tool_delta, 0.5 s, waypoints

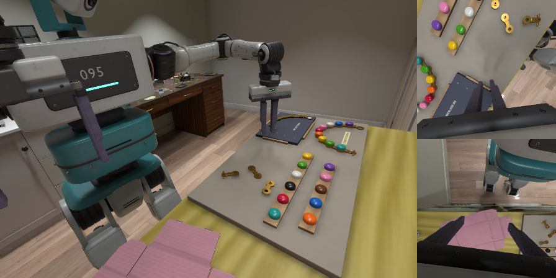R -260 168 250, 0 100 0, 72 0 69, 128. L 185 326 650, 1 100 1, -100 1 -3, 20. Base. Camera 1221, -5 47 88, 99 10 0

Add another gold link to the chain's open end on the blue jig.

R500500500 L672587507499501469500 B500500500
